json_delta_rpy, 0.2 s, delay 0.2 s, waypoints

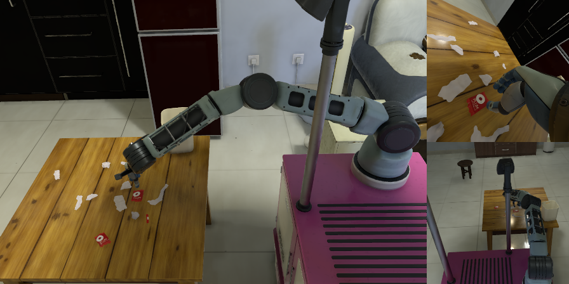R 214 811 633, 1 -1 -100, 84 54 0, 28, tips 13 19 104, 18 60 106, 3 60 105, -10 60 102, -23 62 92. Camera -687 468 1517, 78 5 -62, 2 -100 -4

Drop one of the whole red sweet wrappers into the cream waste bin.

{"arm": {"position": {"x": 0.1, "y": 4.5, "z": -5.8}, "rotation": {"roll": 0.3, "pitch": 0.0, "yaw": 0.0}, "thumb": {"thumb_x": 0.1, "thumb_y": -0.3, "thumb_z": 0.0}, "index": {"index_x": 0.0, "index_y": 0.2, "index_z": 0.0}, "little": {"little_x": 0.2, "little_y": -0.1, "little_z": -0.2}}}
